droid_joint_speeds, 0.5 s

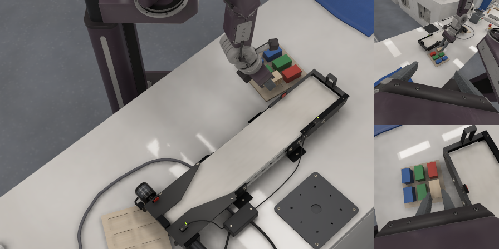R joints 39 54 132 -65 -27 -12, 351 -284 52, 34 25 -91, 60 -80 0, 29. L joints 11 28 104 48 71 46, 413 65 317, -5 -73 -68, -99 11 -4, 110. Torso joints 735. Camera 282 -1332 1518, -9 52 -85, 100 7 -6

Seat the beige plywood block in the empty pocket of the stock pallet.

[-0.02, 0.15, -0.08, 0.10, -0.02, -0.10, 0.83, 0.00, 0.00, 0.00, 0.00, 0.00, 0.00, 0.00, 0.000]
